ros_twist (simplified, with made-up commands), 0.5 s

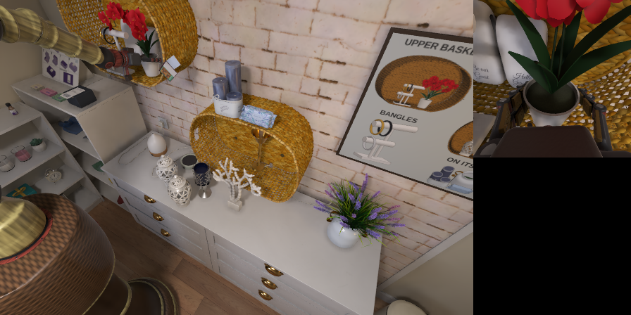R 888 196 663, 93 4 -36, 10 -99 14, 88. Base. Camera 65 -723 1113, 63 33 -70, 47 -88 0

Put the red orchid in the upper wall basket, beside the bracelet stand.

twist: {linear: {x: 0.000, y: -0.001, z: -0.015}, angular: {x: 0.00, y: 0.00, z: 0.00}}
gripper: {position: 0.079}
cmd_vel: {linear: {x: 0.000, y: 0.000}, angular: {z: 0.000}}
